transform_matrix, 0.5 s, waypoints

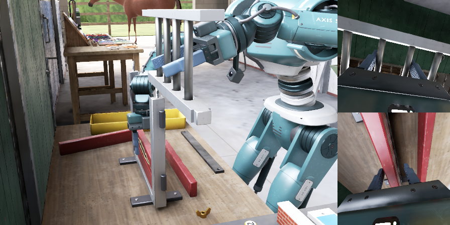R 506 28 104, 0 12 -99, -100 0 0, 54. L 548 428 444, 94 -1 -34, 2 100 1, 79. Base. Camera 705 1036 552, -25 -92 -30, -96 27 -1
right matrix: -0.005 -1.000 0.002 0.506 -0.993 0.005 0.120 0.028 -0.120 -0.002 -0.993 0.104; gripper: 0.054
left matrix: -0.341 0.015 0.940 0.548 0.015 1.000 -0.011 0.428 -0.940 0.010 -0.341 0.444; gripper: 0.079
base: 0.000 0.000 0.000

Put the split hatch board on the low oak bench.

right matrix: -0.007 -1.000 0.000 0.506 -0.992 0.007 0.127 0.027 -0.127 0.001 -0.992 0.105; gripper: 0.001
left matrix: -0.329 0.010 0.944 0.546 0.012 1.000 -0.006 0.428 -0.944 0.009 -0.329 0.447; gripper: 0.040
